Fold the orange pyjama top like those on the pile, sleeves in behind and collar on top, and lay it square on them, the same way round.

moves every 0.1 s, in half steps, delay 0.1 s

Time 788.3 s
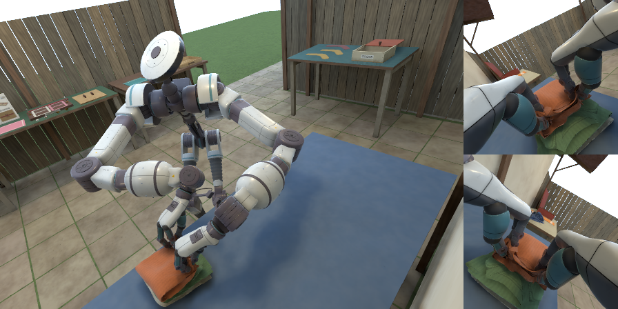C534 R420686388485594470437468430000t514545653i529559654m506567656e333638446 L436687367468594494584532544000t524459654i529438655m507441654e539650472

R504514503 L505514502
R501512502 L503512501
R500510500
hold
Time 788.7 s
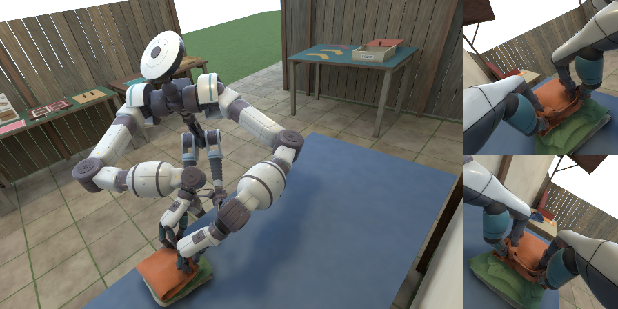C534 R420687389485594470437468430000t514545653i529559654m506567656e334640446 L436688367467594494583533545000t524459654i529438655m507441654e540651473

L502508499500500500500
R500510500
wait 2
R501506497 L502506499
R501502497500498500500 L502502499
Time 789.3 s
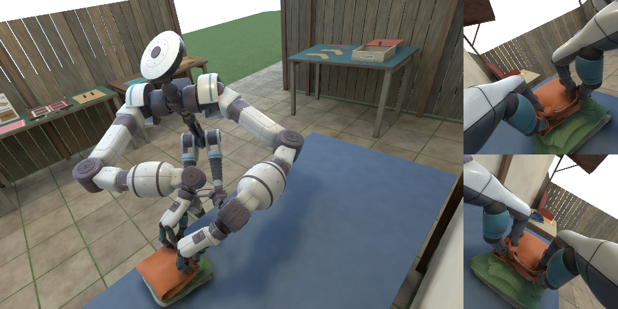C534 R420687389485594470437467430000t514545653i529559654m506567656e334640446 L437688367466594493583533545000t524459654i529438655m507441654e540652473

R500500500 L503498501
R500496500e496490500 L503494501e504488498
R500494500 L502494499499500498500
R500494500 L502494499
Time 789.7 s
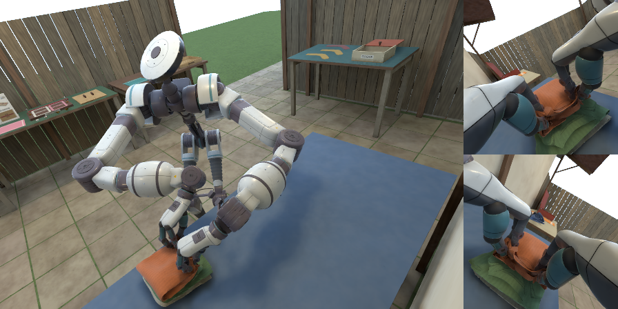C534 R420686389485594470437467429000t514545653i529559654m506567656e334639445 L437688368467594494583533545000t524459654i529438655m507441654e540650473

R500498500
hold
L500498500
hold
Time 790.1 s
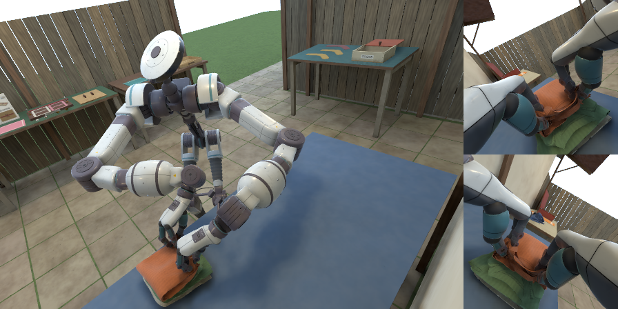C534 R420685389485594470437467429000t514545653i529559654m506567656e333638445 L437687368467594493583532545000t524459654i529438655m507441654e540650473

hold
hold
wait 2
Rt509525491i500488495m500491495e499490498 Lt501472490i499514494m500503497
R501498502501500497500t508505497i501510502m499507498e496480497 L503500501502500499500t499492496i500495500m499488500
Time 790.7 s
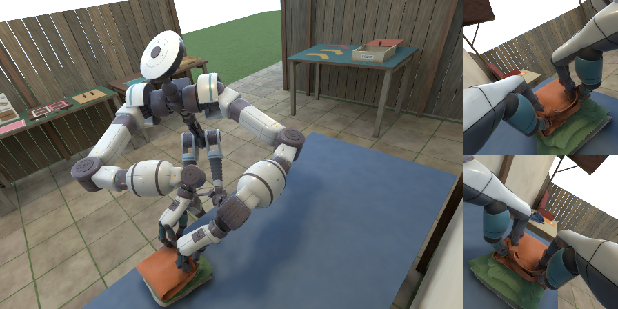C534 R420685389485594470437467429000t514545653i529559654m506567656e333638445 L437686368467594493583532545000t524459654i529438655m507441654e540649473

R502496504503500496500t507483501i500524502m500519499e498478496 L503498501503500496500t498513499i501475501m499474501
R502496504503500496500t506476501i500529501m500523499e496478497 L503496501t498520500i501471500m499468503
R501496502503500496500t503475501i499524499m501519499e498476496 L503496501503500496500t499522500i501473498m500477500
R503494501503500496500t501488499i499515498e498476496 L503494501t500511500i500487499
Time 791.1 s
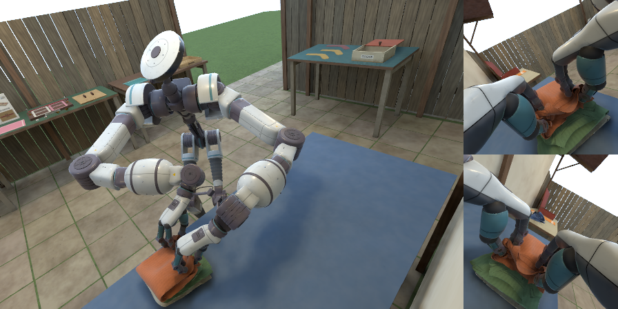C534 R421685389487595471437469429027t521534654i530579656m506583655e333634445 L437686368469595494584530545029t522467653i530419656m506418655e540648473

R502496504503500496500t500497499i499506499e496476497 L503496501503502496500t500502500i500497500
R502494504503500496500t500501500i500502500m500501500e495476498 L504496503503502496500m500499500
R501494502503500496500e499480498 L503494501503500496500t500499500
R502498504505500497500e499480498 L503496501503500496500
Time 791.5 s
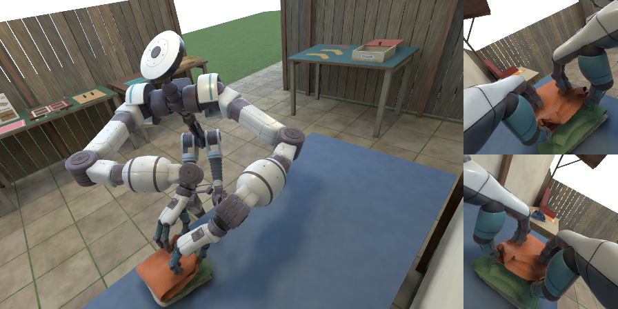C534 R421684390490595472436472429050t522522653i530593654m506593654e332628444 L438685368471596496585528545050t521478653i530406655m506407654e540647472

R501494502e499476498 L503496501503500496500
R504494503503500496500e499474498 L504498503503500496500
R504496503503500496500e499476498 L504496503503500496500
R502496504503500496500e499474498 L504496500504500498500
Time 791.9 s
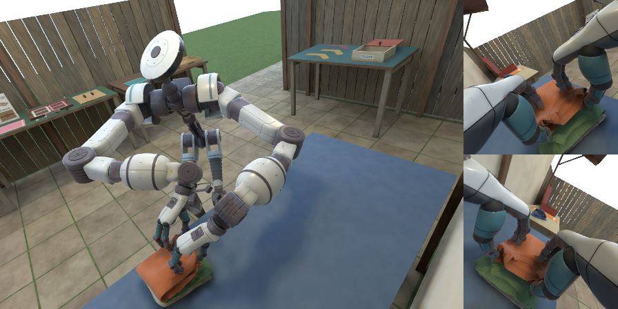C534 R422683390492596474435475428050t522523653i530593655m506593654e332624444 L439684368473596498586525545050t522477653i530407655m506407654e540645471

R501496502503500496500e497476499 L502496499504500498500
R501496502e502478499 L503498501
R502498504502500499500e502478499 L504498503501500497500
R505500506504500498500e502478499 L507500505501500497500
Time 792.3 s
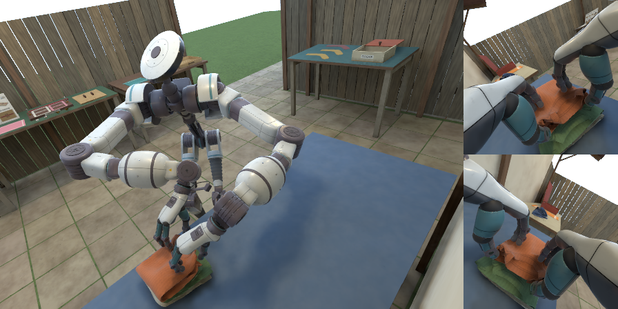C534 R422682391494597476435478427050t522523653i530593655m506593654e332619443 L440684369475597500586522546050t522477653i530407655m506407654e540644471

R509500509503500496500e508480498 L511498508503500496500
R514498511504500495500e508478498 L514500511503500496500
R517500516504500495500e506480499 L517500511504500495500
R517498516504500494500e511482499 L519500515506500495500
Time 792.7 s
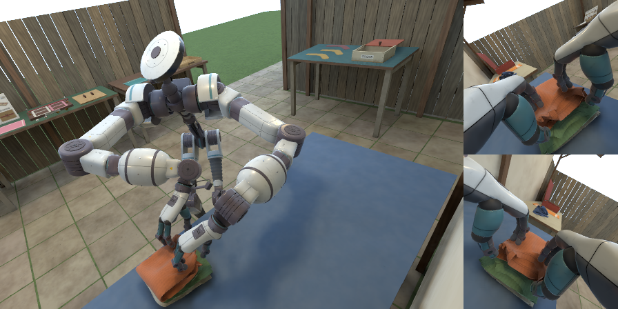C534 R424682393496597478435481427050t522523653i530593655m506593654e334614443 L442683370477597501586520546050t522477653i530407655m506407654e541643471

R517498516505500493500e511480499 L521498514505500493500
R517500516506500495500e506484499 L521502514504500494500
R518500518506500495500e506492499 L521500514504500495500
R520500517504500495500 L519500515504500495500
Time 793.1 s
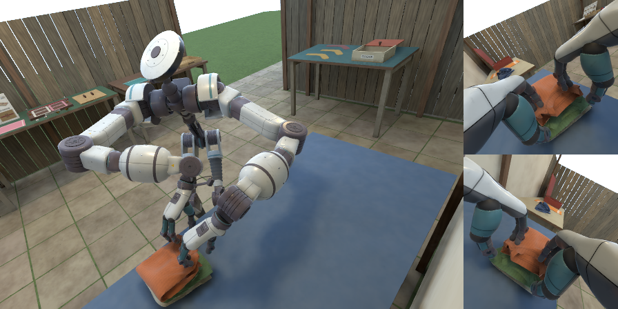C534 R428682396500598481434486426050t522523653i530593655m506593654e336610443 L446684374481598505587514547050t522477653i530407655m506407654e544641473

R522498516504500495500 L520498517504500495500
R523500518504500495500 L523500518504500495500
R521502519503500496500 L525500519504500495500
R521502519503500496500 L523500518504500495500
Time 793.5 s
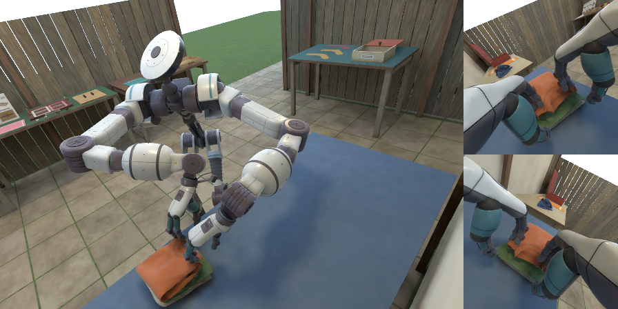C534 R433682400504599484433491426050t522523653i530593655m506593654e338611442 L451684377485599508587510547050t522477653i530407655m506407654e546640475

R519500515504500495500 L519500515502500495500
R515500512504500495500 L516500510502500495500
R510498511503500496500 L512498505503500496500
R506496508501500497500 L508496503504500498500
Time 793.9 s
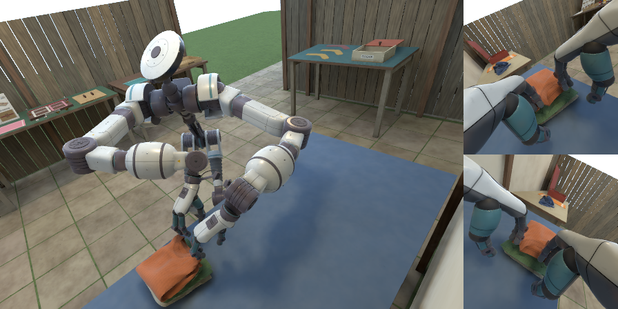C534 R437682404507599487433494426050t522523653i530593655m506593654e340613442 L456684381488599509588506548050t522477653i530407655m506407654e549638478

R504490507 L507492501
R502486508502500499500e500488500 L509486500502500499500
R502480508e494484501 L509480500501502497500
R500474509501500497500e492484502 L508476498
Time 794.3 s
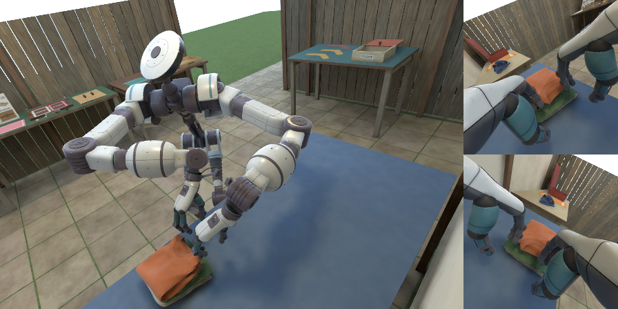C534 R438680405508599487433496426050t522523653i530593655m506593654e340612442 L457682381489599511588504548050t522477653i530407655m506407654e549638478

R497470508 L507470496502500499500
R497470508502500499500 L507470496
R496470506502500499500e495466503 L504468495502500499500
R496470506502500499500e496446505 L504470495501500497500e499478494
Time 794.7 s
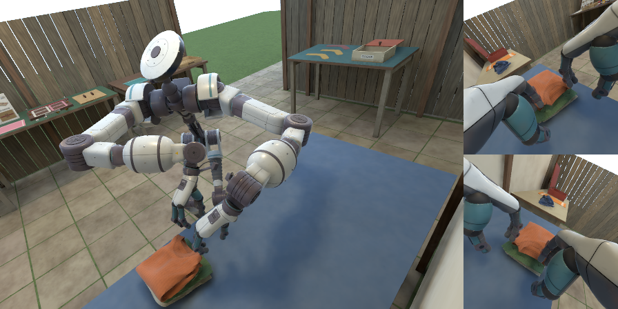C534 R438674407509599488433497426050t522523653i530593655m506593654e338609443 L459676380490599512588503547050t522477653i530407655m506407654e549635477

R496476505e497456504 L503476496e500478496
R497482504e497478504 L504480498e498490496
R498494501502500499500 L502496499502500499500
hold
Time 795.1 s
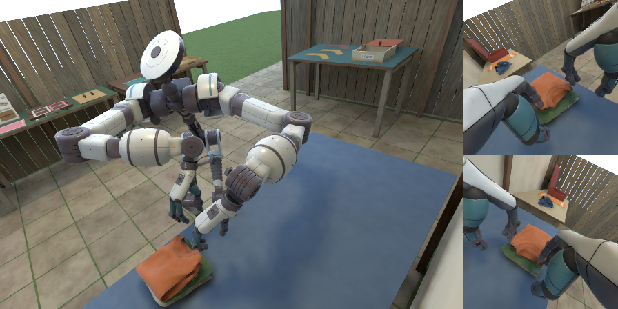C534 R437669409510599488433498426050t522523653i530593655m506593654e338601443 L460671380491599512588502547050t522477653i530407655m506407654e549632476

hold
L500498500
hold
hold
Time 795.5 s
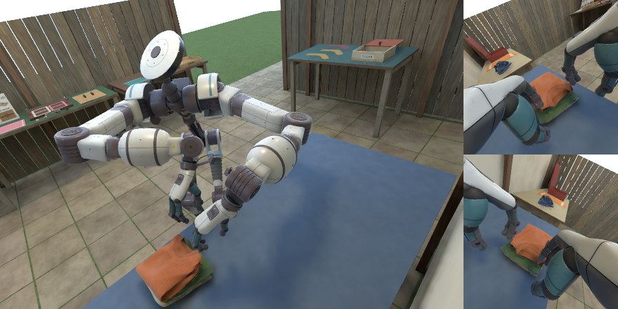C534 R437669408510599489433499426050t522523653i530593655m506593654e337601443 L460671379491599513588501547050t522477653i530407655m506407654e549632476

hold
R500500500 L500500500
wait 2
R496494502t500497500i500503500m500504500 L501494497t500503500i500497500m500497500
R493486504t500493500i500507500m500507500 L503486492t500507500i500493500m500493500
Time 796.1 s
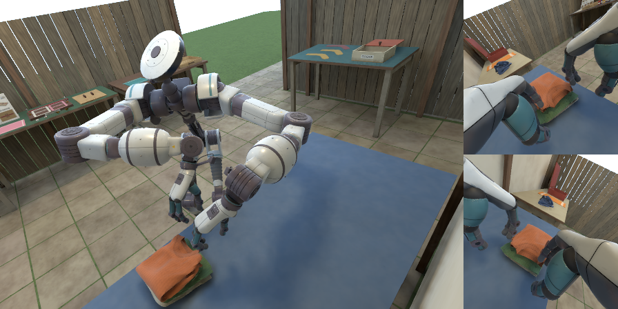C534 R437669409510599489433499426050t522523653i530593655m506593654e337601443 L460670380491599513588502547050t522477653i530407655m506407654e549632476

R489478505t500490500i500510500m500510500 L504476487t500510500i500490500m500490500
R486470507t500490500i500510500m500509500e490458507 L504470482t500510500i500490500m500491500e495492494
R480464510i500506500e488436513 L504464478e487484484
R479458511e485440514 L505462475500500500500e483482480
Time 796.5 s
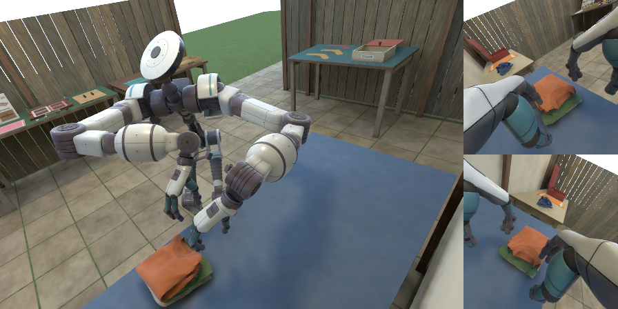C534 R434664410510599489433499426071t522513653i530604655m506604654e335597444 L461665376491599513588502547071t521487653i530396655m506396654e548630474

R477458507e483444515 L503458471e483480480
R473462505501500502500e483438520 L502464472
R475462504e480448519 L501464470
R475462504 L501462470
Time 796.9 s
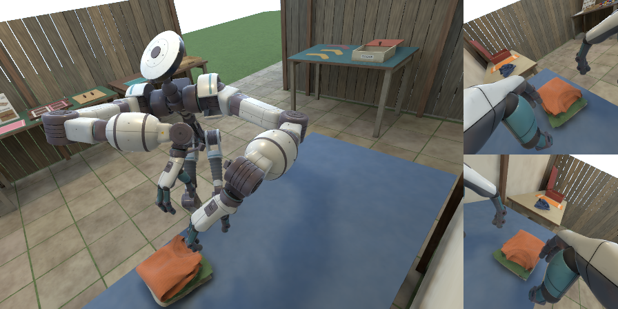C534 R429655411510599489433498426074t522511653i530605655m506605654e331583448 L462657370491599513588502547074t521489653i530394655m506395654e544626470

R472466503 L501464470
R470464499 L497464468500498500500
R470464495 L493468468
R468466494 L493466468
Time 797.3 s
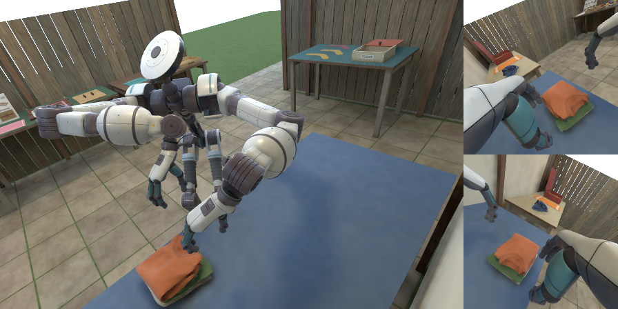C534 R423647412510599489433498426074t522511653i530605655m506605654e325578451 L462649364491599513588502548074t521489653i530394655m506395654e538623465

R467468492500498500500e464480518 L492466466
R464468491 L491468464497498499500
R463468490 L488468463
R462470488500498500500 L488470463500498500500
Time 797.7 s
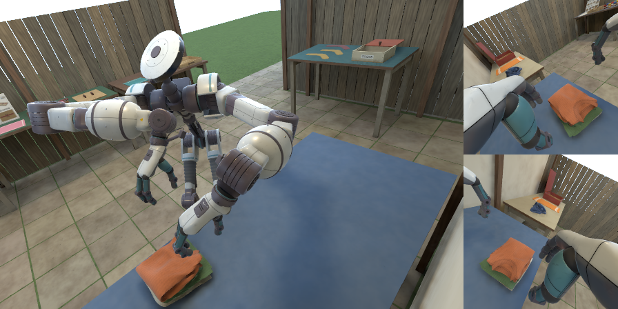C534 R416640410510599489434498425074t522511653i530605655m506605654e318574455 L460642356491599512587502549074t521489653i530394655m506395654e531619459

R464472487 L486474464500498500500
R469478487 L486478469
R477484489 L489484479
R485490492 L495488485
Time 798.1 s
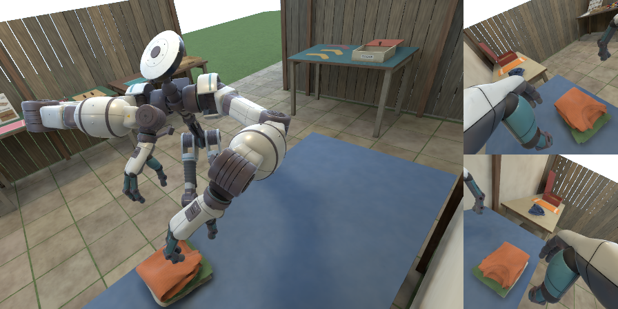C534 R409635408510599489434498425074t522511653i530605655m506605654e310573458 L457636349490599512587502549074t521489653i530394655m506395654e523615454

R494494496
R497498499 L501498497
hold
hold
hold
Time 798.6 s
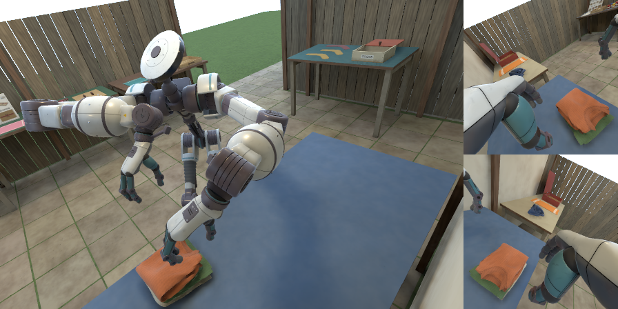C534 R407634407510599489434498425074t522511653i530605655m506605654e308573459 L456635348490599512587502550074t521489653i530394655m506395654e520614452

hold
hold
L500502500
hold
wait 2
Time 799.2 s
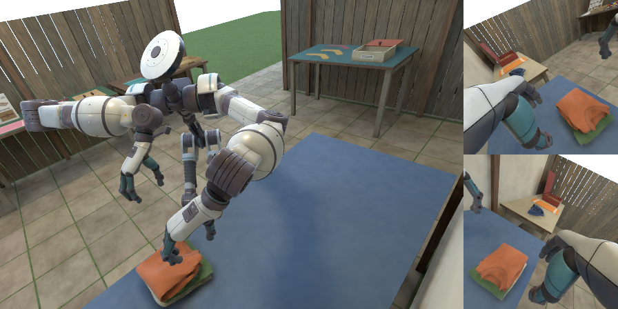C534 R407634407510599489434498425074t522511653i530605655m506605654e308573459 L456636348490599512587502550074t521489653i530394655m506395654e520614452

hold
hold
hold
hold
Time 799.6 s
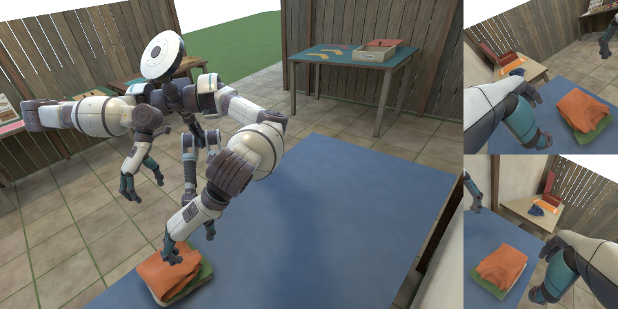C534 R407634407510599489434498425074t522511653i530605655m506605654e308573459 L456636348490599512587502550074t521489653i530394655m506395654e520614452

hold
hold
hold
hold
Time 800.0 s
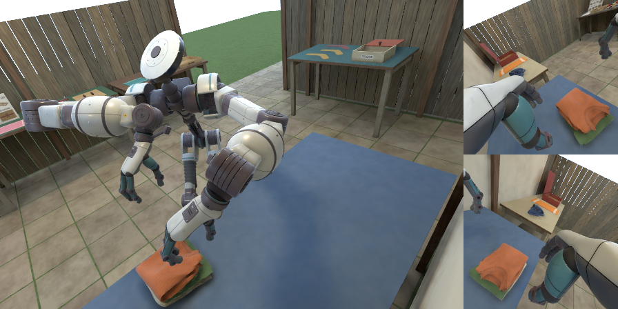C534 R407634407510599489434498425074t522511653i530605655m506605654e308573459 L456636348490599512587502550074t521489653i530394655m506395654e520614452

done
